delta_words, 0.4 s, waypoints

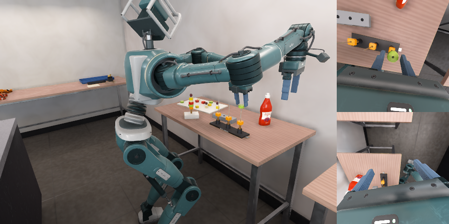R 445 211 723, 0 100 0, -69 0 -72, 110. L 371 335 1000, 19 97 11, 52 0 -85, 42. Base. Camera 518, -2 34 94, 100 6 0

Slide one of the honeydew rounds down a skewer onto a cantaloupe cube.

R right 0 ccw 1 L right 2 up 3 away 1 tipnear 5 tipleft 9 B500500500
